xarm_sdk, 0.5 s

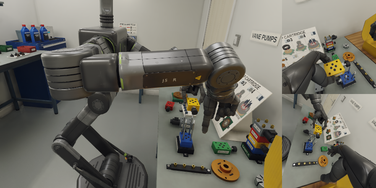R 424 -423 253, 0 0 -100, 55 83 0, 72, tips 15 3 125, 24 90 126, 6 91 126, -10 41 66, -21 39 60. L 423 -180 200, -1 -41 -91, -100 1 1, 42, tips 15 -17 124, 24 -74 125, 6 -74 125, -10 -43 56, -22 -42 51. Base. Camera 245 -865 530, -7 91 -41, 99 9 4
right.set_servo_cartesian([423.8, -422.9, 253.4, 180.0, 0.1, 146.5])
right.set_gripper_position(638)
right.move_thumb(14.8, 3.3, 124.6)
right.move_index(24.0, 90.0, 125.6)
right.move_middle(6.1, 90.7, 125.6)
right.move_ring(-10.0, 40.6, 66.1)
right.move_little(-21.5, 39.4, 59.8)
left.set_servo_cartesian([423.0, -180.3, 199.9, 179.6, -24.5, -90.5])
left.set_gripper_position(372)
left.move_thumb(15.3, -17.5, 124.3)
left.move_index(23.6, -74.5, 125.5)
left.move_middle(6.0, -74.5, 125.2)
left.move_ring(-10.1, -43.3, 55.7)
left.move_little(-22.0, -41.9, 50.6)
base.move(0.0, 0.0, 0.0)

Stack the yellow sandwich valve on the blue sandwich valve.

right.set_servo_cartesian([423.6, -423.3, 253.4, 180.0, 0.2, 146.5])
right.set_gripper_position(637)
right.move_thumb(14.8, 3.0, 124.6)
right.move_index(23.9, 90.8, 125.5)
right.move_middle(6.1, 90.8, 125.6)
right.move_little(-21.3, 39.5, 60.0)
left.set_servo_cartesian([408.3, -233.0, 192.8, 179.8, -27.9, -91.0])
left.set_gripper_position(243)
left.move_thumb(18.7, -49.5, 115.3)
left.move_index(21.8, -58.7, 121.2)
left.move_middle(5.3, -58.0, 120.2)
left.move_ring(-10.2, -43.5, 55.6)
left.move_little(-21.3, -41.1, 51.0)
base.move(-0.2, 0.0, 0.0)
